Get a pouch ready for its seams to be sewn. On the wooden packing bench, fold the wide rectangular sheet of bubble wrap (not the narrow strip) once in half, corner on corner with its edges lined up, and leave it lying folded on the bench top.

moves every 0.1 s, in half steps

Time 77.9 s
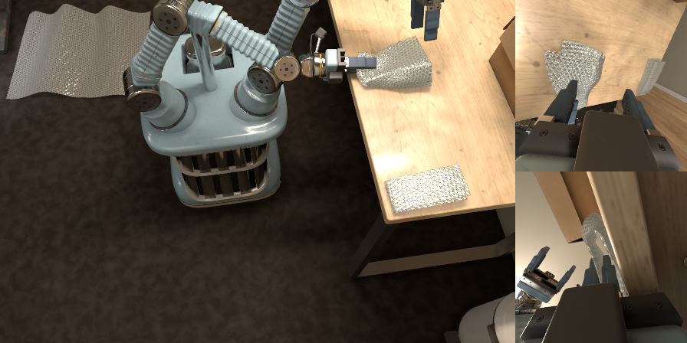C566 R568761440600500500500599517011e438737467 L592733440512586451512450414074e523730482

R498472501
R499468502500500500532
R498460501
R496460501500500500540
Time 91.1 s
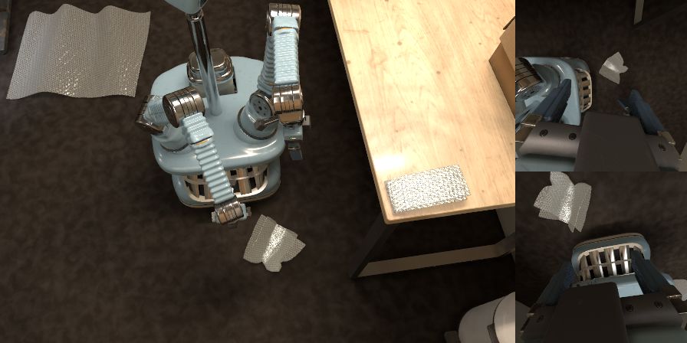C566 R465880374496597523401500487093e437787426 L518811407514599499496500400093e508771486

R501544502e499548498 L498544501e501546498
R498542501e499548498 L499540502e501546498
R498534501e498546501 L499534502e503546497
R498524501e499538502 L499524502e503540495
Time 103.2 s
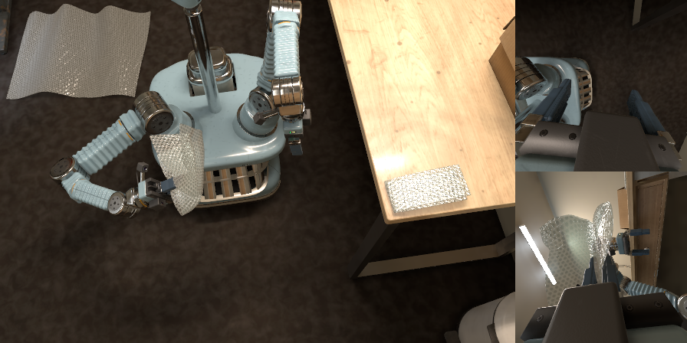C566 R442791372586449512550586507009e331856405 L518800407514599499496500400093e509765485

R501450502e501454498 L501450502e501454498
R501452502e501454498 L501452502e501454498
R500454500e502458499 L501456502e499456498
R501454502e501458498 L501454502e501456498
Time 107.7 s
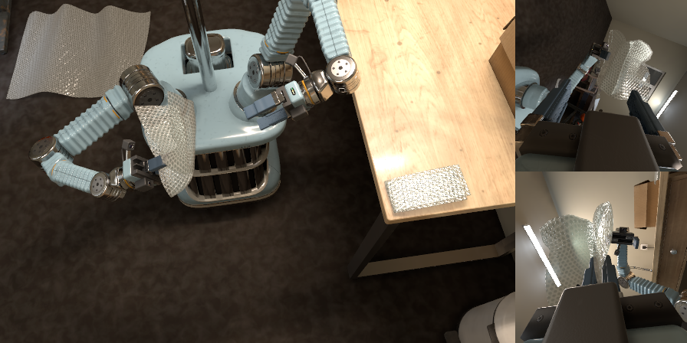C566 R442757372586450512550586507009e331820405 L487746390408529472476405479093e524731486

L471472492468534533500
L475476495473528527500
L482480497481522520500
L492488500491510511500
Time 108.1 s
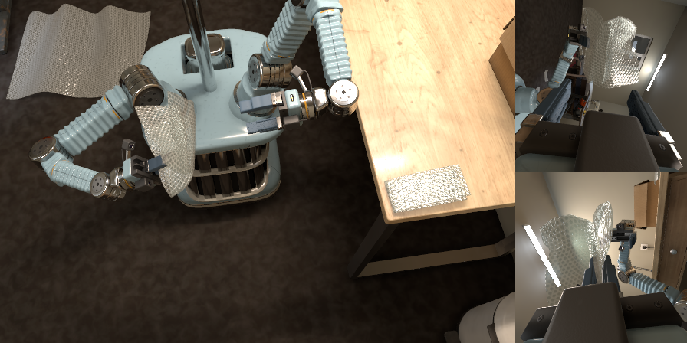C566 R442757372586450512550586507009e331820405 L483743389402511485490401497093e527731477

hold
hold
L501498502500500500500
hold
L490502501499500504500
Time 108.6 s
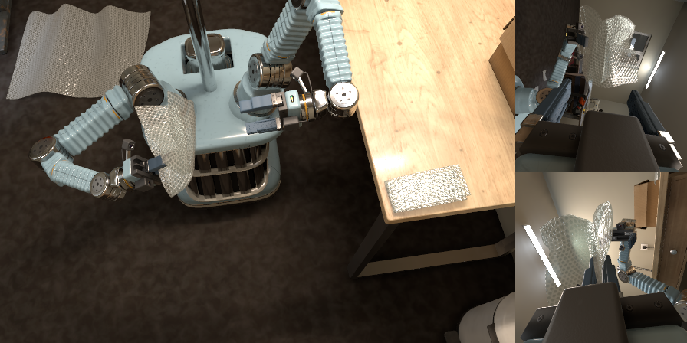C566 R442757372586449512550586507009e331820405 L483742389401509486492400498093e527731476

L472508498498500513500
L451514496496500522500
L435520492495500531500
L422520492496500535500
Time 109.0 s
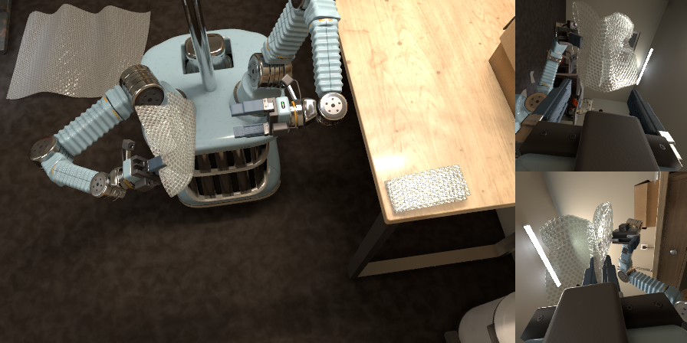C566 R442757372586449512550586507009e331820405 L474745388401495486505400501093e527731474

L416520490496500535500
L414508490496500528500
L412496491497500520500
L421486492497500511500
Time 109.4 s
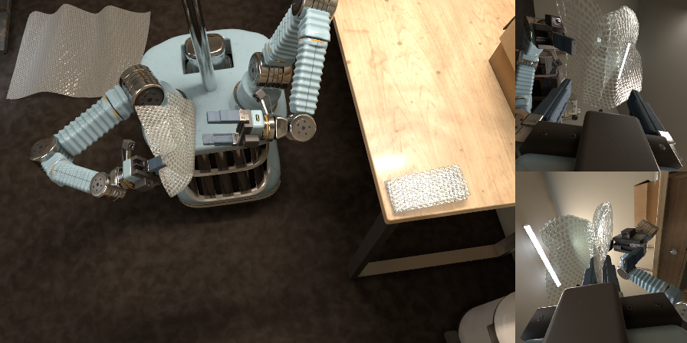C566 R442757372586449512550586507009e331820405 L460748386404477487523403503093e527732466

L440486495498500507500
L464488498500500500493
L481494499503500489500
L488498502504500478488
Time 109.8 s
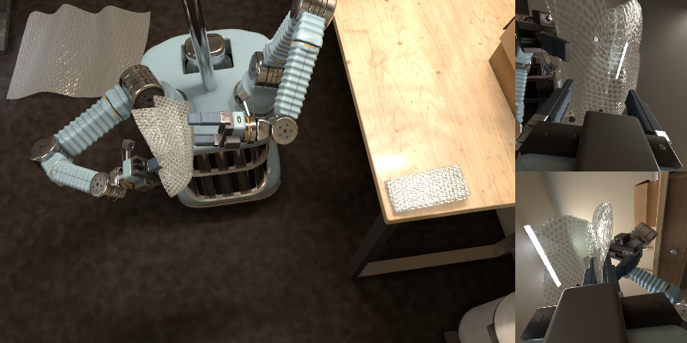C566 R442757372585449512550586507009e331820405 L448746384404475487524403503086e526732464

L487504500503500468500
L485508500503500461490
L487508500504500459490
L490510501507500460490
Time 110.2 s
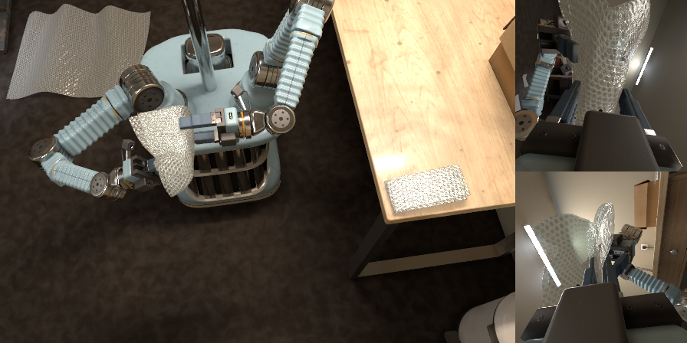C566 R442757372585449512550586507009e331820405 L446748384401499487501400500065e526731467

L492512500507500460490
L494512502504498459490
L496512501504500459490
L496510501505500461490
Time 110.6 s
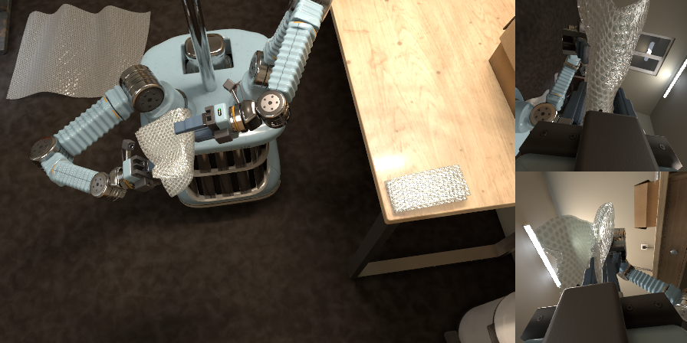C566 R442757372585449512550586507009e331820405 L444751384404527487474404496045e525731468

L500510500506500463490
L501508502503500468490
L501506502503500476490
L501504502502500485500
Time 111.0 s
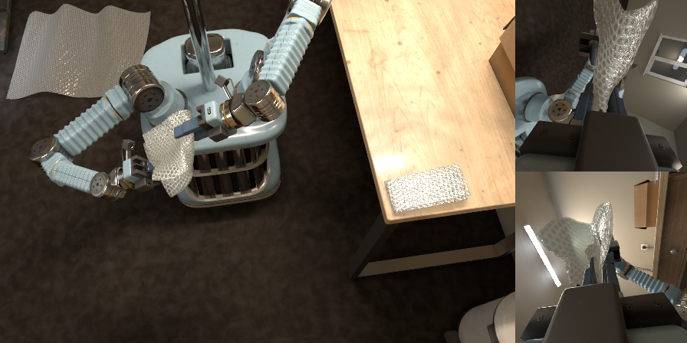C566 R442757372585449512550586507009e331820405 L444753384413547489453412494026e524731465

hold
hold
L502496501500500500503
hold
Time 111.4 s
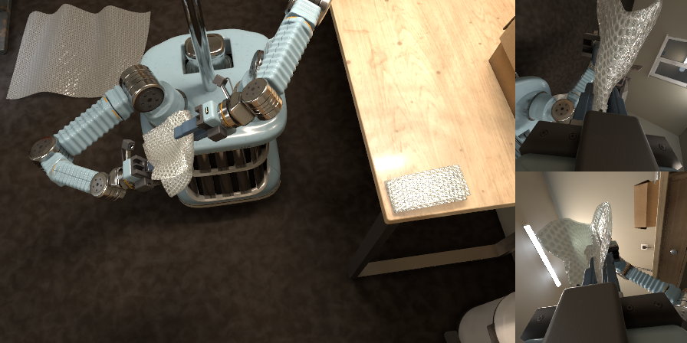C566 R442757372586449512550586507009e331820405 L444753384414550489451413493025e524731465

hold
L501498502500500500497
hold
hold
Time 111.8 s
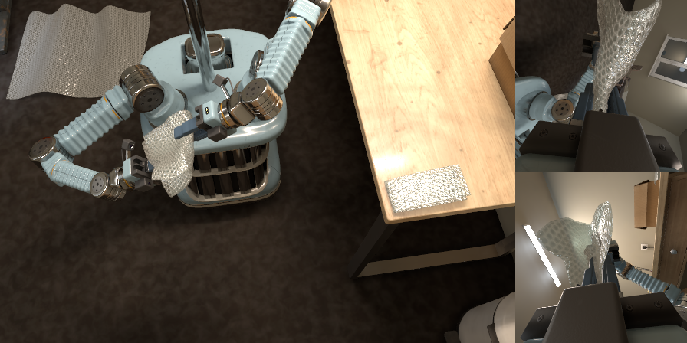C566 R442757372586449512550586507009e331820405 L444753384414550489450413493026e524731465

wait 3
L503498503500500500503
hold
hold
L503496503500500500497
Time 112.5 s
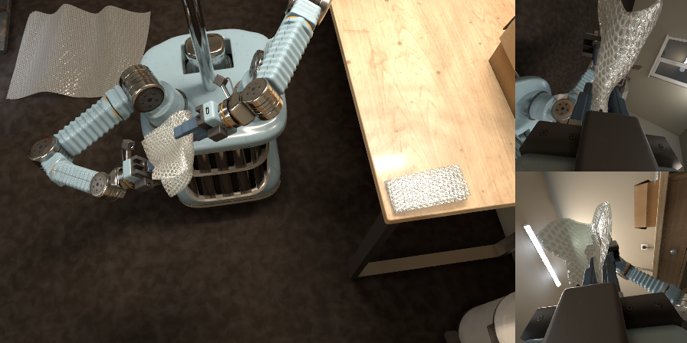C566 R442757372586449512550586507009e331820405 L444753384414550489450413493029e524731465

hold
hold
L501498502
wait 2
L505502503500500500490
L507508502500500500490
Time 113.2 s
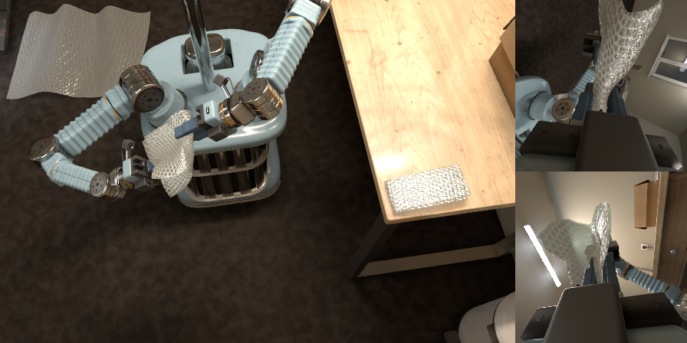C566 R442757372585449512550586507009e331820405 L444754384414550489450413493024e524731465

L507506502500498500490
L503502503500500500492
L501498504500500500493
L501498502500500500494
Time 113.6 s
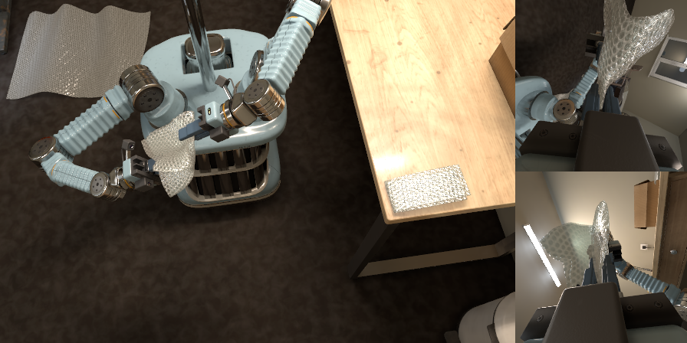C566 R442757372586450512550586507009e331820405 L445755384414550489451413493011e524731466

L502498501500500500495
L502498501500500500495
hold
L501496502
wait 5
L501496502498500501527
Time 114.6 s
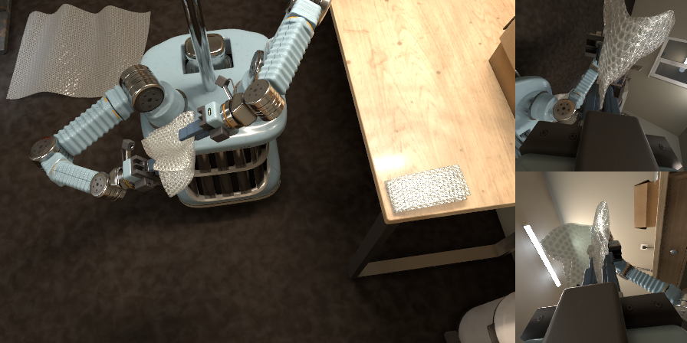C566 R442757372586449512550586507009e331820405 L445755384414550489451413493009e524731466

L499494502498500501540
L497494505500500500540
L497492511500500500536
L495492526
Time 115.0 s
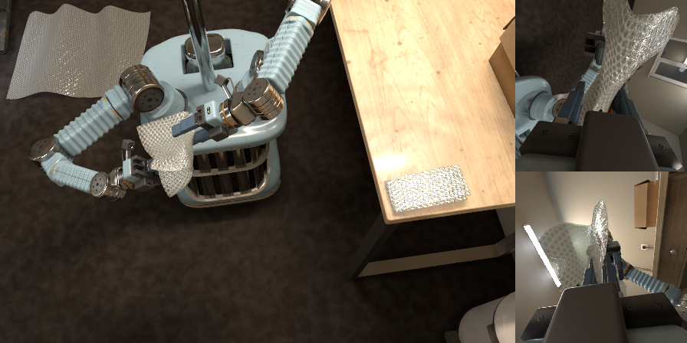C566 R442757372585449512550586507009e331820405 L445754385414550489451413493059e524731466

L493492540
L493494546
L494496542500500500490
L498496528500500500490
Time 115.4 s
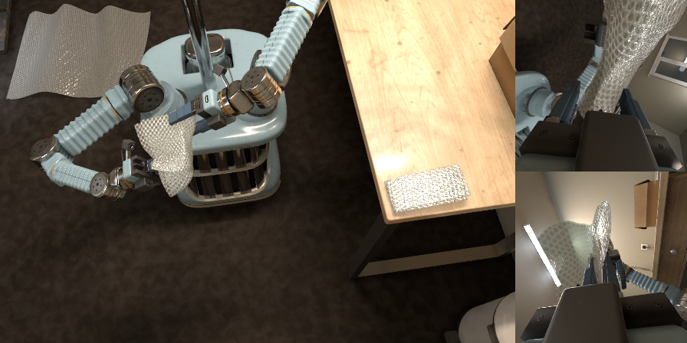C566 R442757372585449512550586507009e331820405 L443753392414550488451413493066e524730473

L500498513500500500490
L501500504500500500490
L502500501500500500490
L502498501500500500490
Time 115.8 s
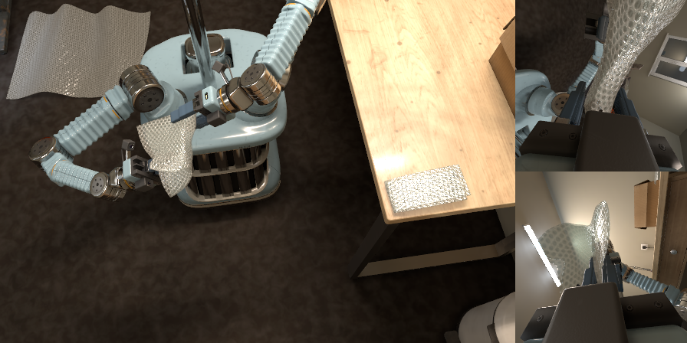C566 R442757372585449512550586507009e331820405 L443754394414550488451413493046e525730474

L502498501500500500490
L501498502500500500490
L501498502500500500490
L501496502500500500490
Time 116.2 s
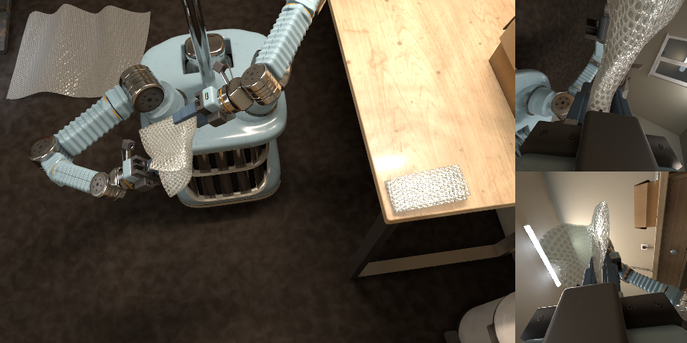C566 R442757372585449512550586507009e331820405 L443754394414550488451413493036e525730474

L501496502500500500490
L501496502500500500490
L501498502500500500490
L501498502500500500492
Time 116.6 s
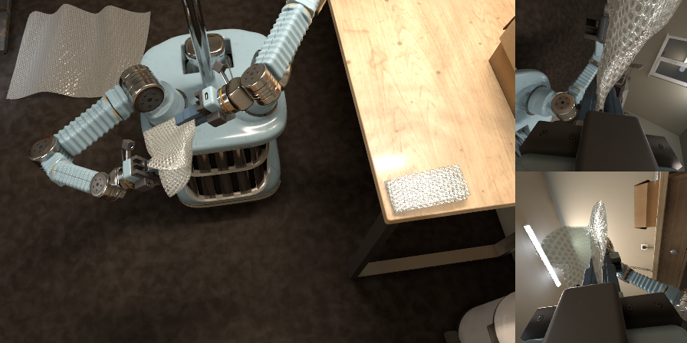C566 R442757372585449512550586507009e331820405 L443754393414550488451413493017e525730474

L501498502500500500492
L501498502500500500495
L501496502500500500495
L501496504500500500495
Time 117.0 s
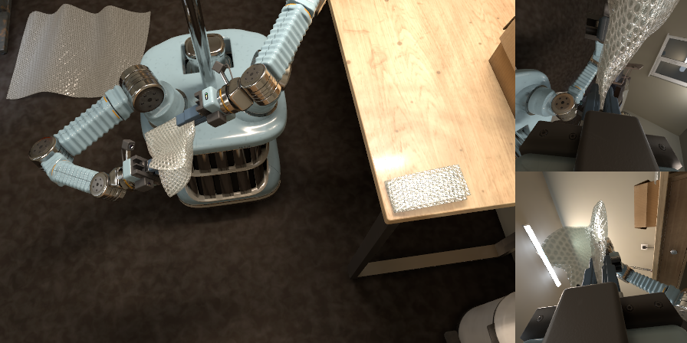C566 R442757372585449512550586507009e331820405 L443754393414550488451413493010e524730474

L501496504500500500495
L501498502500500500495
hold
hold
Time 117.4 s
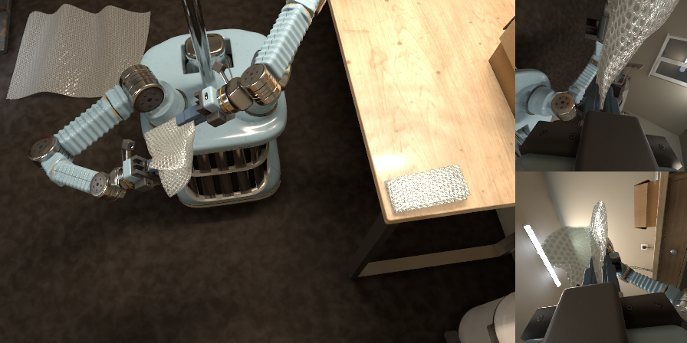C566 R442757372585449512550586507009e331820405 L443754393414550488450413493009e524730474

hold
L503498503498500501525
hold
hold
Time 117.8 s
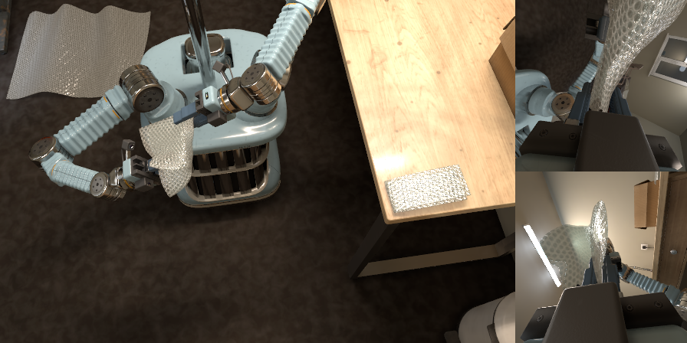C566 R442757372585449512550586507009e331820405 L443754394414550488451413493033e525730475

hold
L499496498500500500524
L502496493
L504498478500500500522
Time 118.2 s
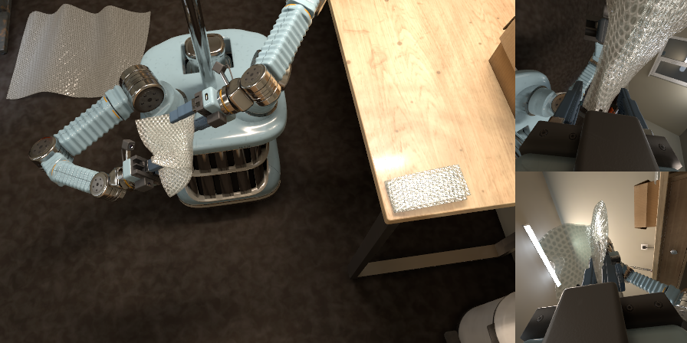C566 R442757372585449512550586507009e331820405 L443754392414550488451413493065e524730474

L508498456
L510498436500500500506
L512498428
L510498434
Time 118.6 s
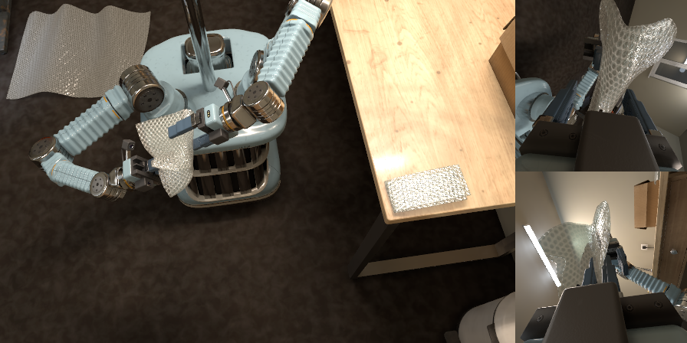C566 R442757372586449511550586507009e331820405 L445754380414550488450413493076e524731463

L508496450
L505496469500500500474
L504498486
L501500498500500500460
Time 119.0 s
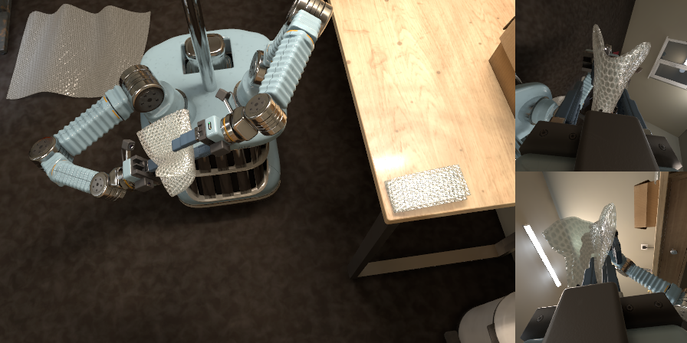C566 R442757372586449512550586507009e331820405 L446754374414550489450414493049e523732456

L502500501500500500470
hold
L501498504500500500490
L501498504498500501490
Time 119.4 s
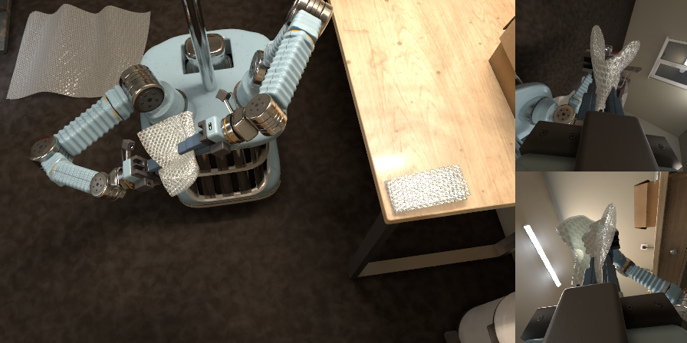C566 R442757372586449512550586507009e331820405 L446754374414550489450414493017e523732456

L501498504498500501491
L501498502500500500491
L501498502500500500494
L501496502500500500495
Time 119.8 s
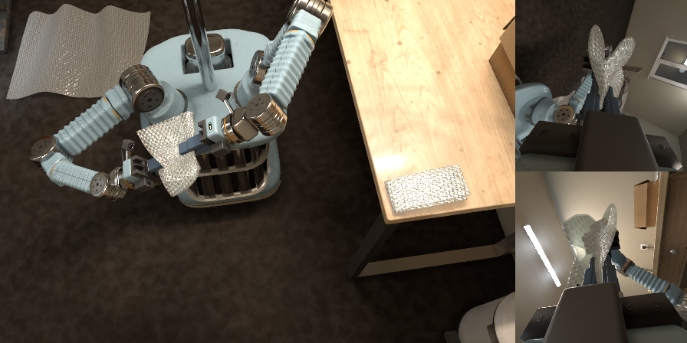C566 R442757372586450512550586507009e331820405 L446754374414550489450413493010e523732456

L501496502500500500495
hold
hold
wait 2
L501498502500500500524
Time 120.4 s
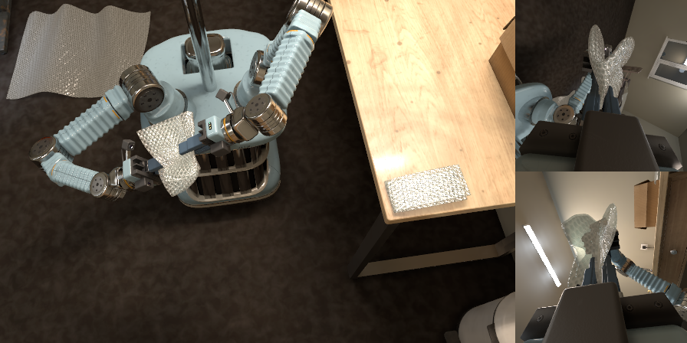C566 R442757372586449512550586507009e331820405 L446754374414550489450413493010e523732456

hold
hold
hold
L502498501500500500524
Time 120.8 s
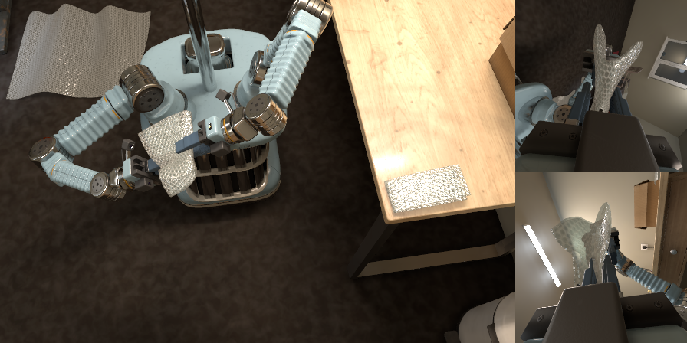C566 R442757372585449512550586507009e331820405 L446754374414550489450413493041e523732456

hold
hold
hold
L502496499500500500512
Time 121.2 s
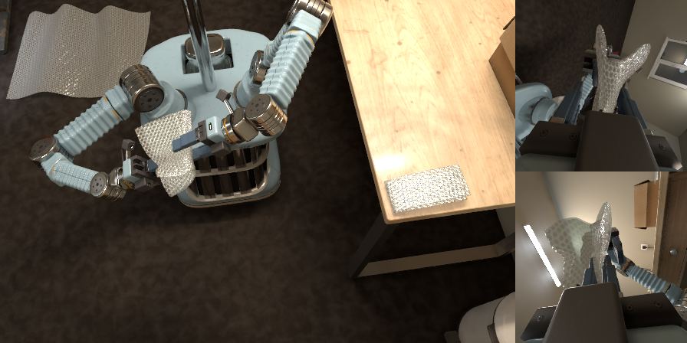C566 R442757372585449512550586507009e331820405 L446754374414550489450413493065e523732456

L502496491
L504498480
L505498469
L505496469498500501480
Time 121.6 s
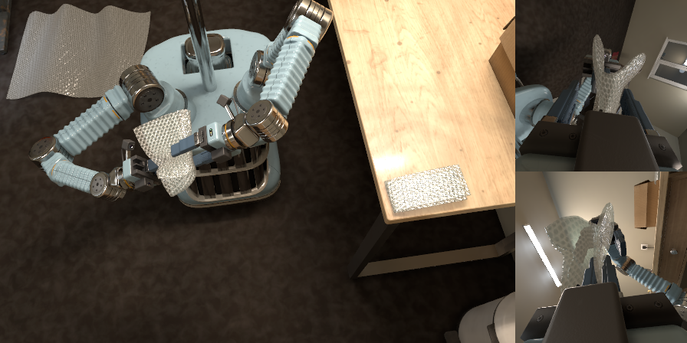C566 R442757372586449512550586507009e331820405 L447754369414550489450414493070e523733453

L505496474
L502498487
L503498495500498500500
hold
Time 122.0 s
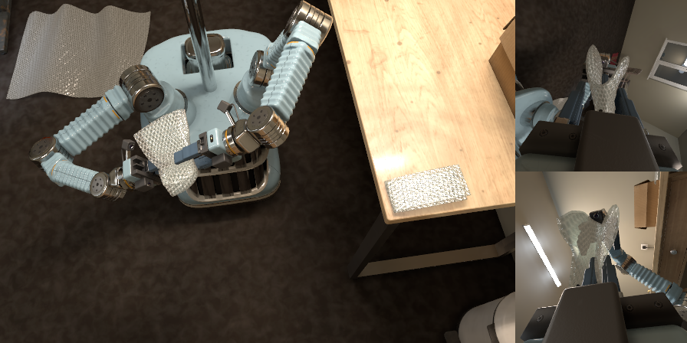C566 R442757372586449512550586507009e331820405 L447754367414550488450413493050e522733449

hold
L501496502500500500476
hold
hold
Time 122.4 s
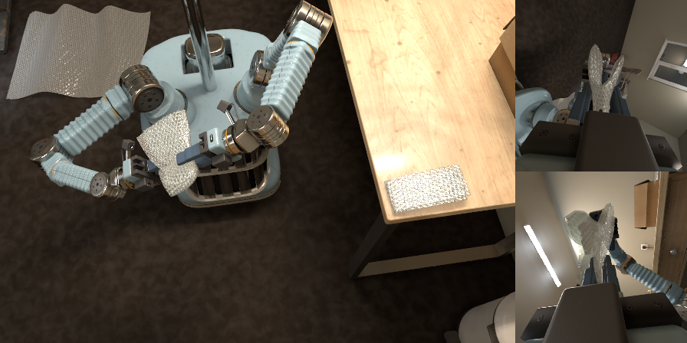C566 R442757372586449512550586507009e331820405 L447754367414550488450414493027e522733449

hold
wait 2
L501498502500500500490
L501498502500500500490
L501498502500500500490
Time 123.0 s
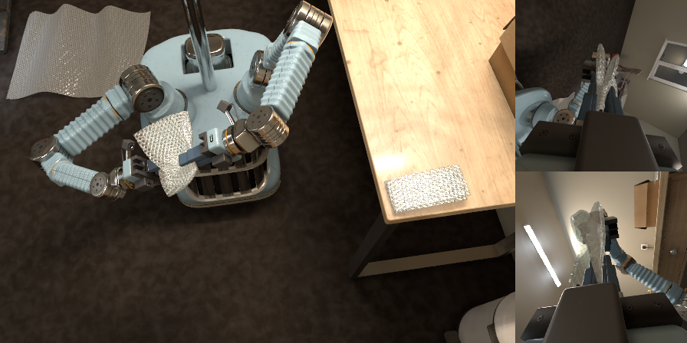C566 R442757372586449512550586507009e331820405 L447754367414550488450414493017e522733449

L501498502500500500492
L502498501500500500493
L502498501500500500494
L502498501500500500495
L501496502500500500495
hold
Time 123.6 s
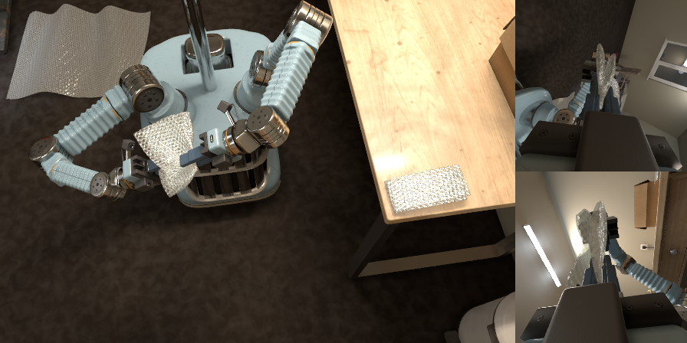C566 R442757372586450512550586507009e331820405 L447754366414550488450413493010e522733449

hold
L501498504
hold
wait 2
L501498502498500501524
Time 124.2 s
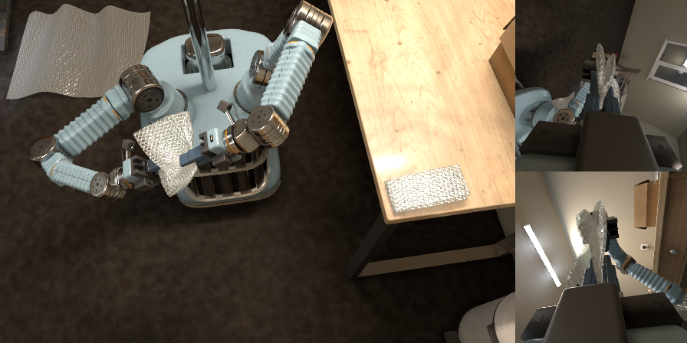C566 R442757372586449512550586507009e331820405 L447754367414550488450413493010e522733449

hold
hold
hold
L502496501500500500522
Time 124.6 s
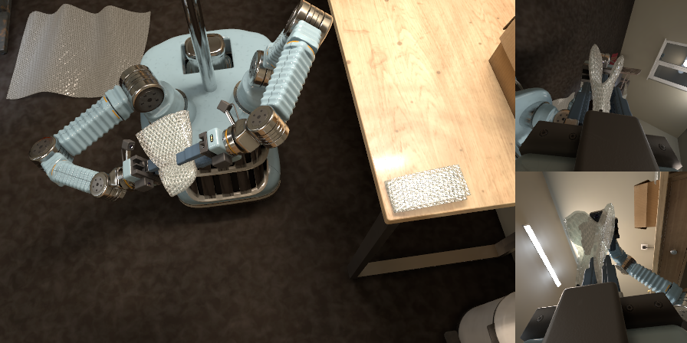C566 R442757372585449512550586507009e331820405 L447754367414550488451413493041e523733450

hold
hold
L501498502
L501498496500500500506
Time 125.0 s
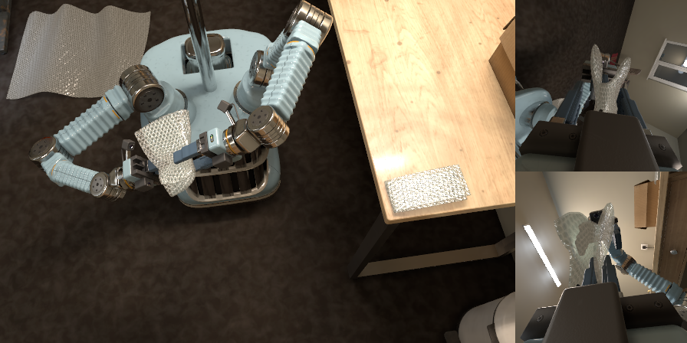C566 R442757372585449512550586507009e331820405 L447754366414550488451413493062e523733449

L502498485
L505498475500500500488
L506498471
L504496478
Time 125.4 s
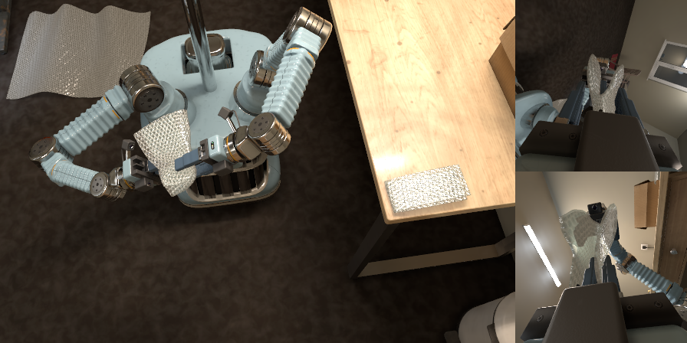C566 R442757372586449512550586507009e331820405 L448754362414550488450413493050e522735445

hold
L502496499
hold
L502498501500500500476
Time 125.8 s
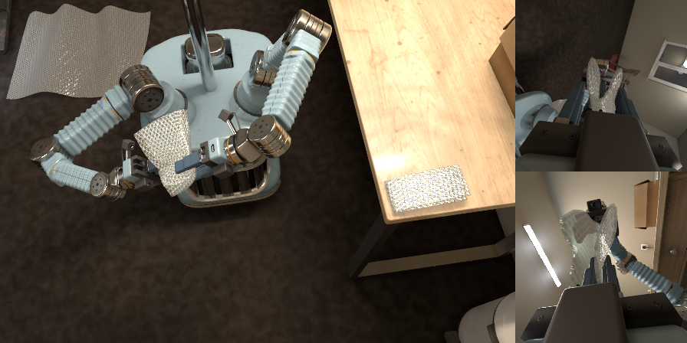C566 R442757372585449512550586507009e331820405 L448754361414550488451413493050e522735444

hold
hold
hold
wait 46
L501496502500500500490
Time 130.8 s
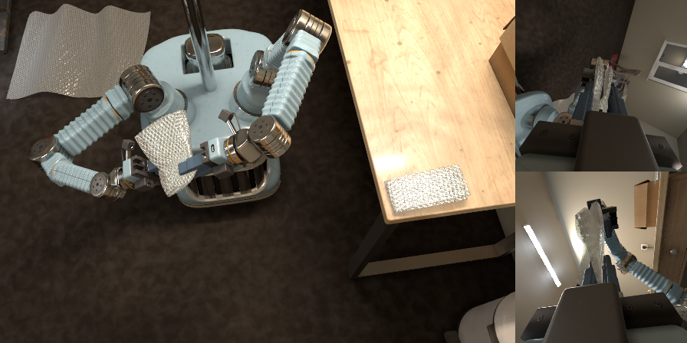C566 R442757372585449512550586507009e331820405 L448754361414550488450413493027e522735444

L501496502500500500490
L501498502500500500490
L501498502500500500491
L501498502500500500493
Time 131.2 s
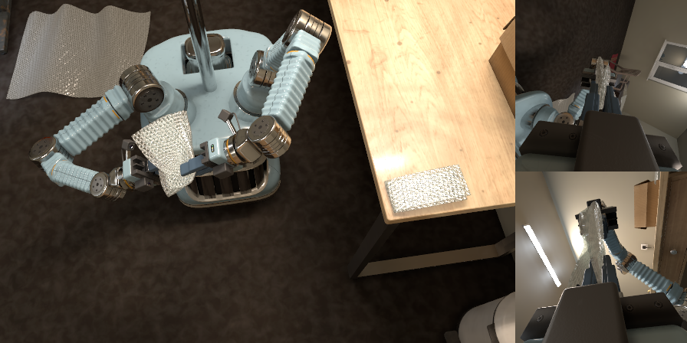C566 R442757372586449512550586507009e331820405 L448754361414550488450413493011e522735444

L501496502500500500494
L501496502498500501495
L502496501498500501495
L503498503500500500500
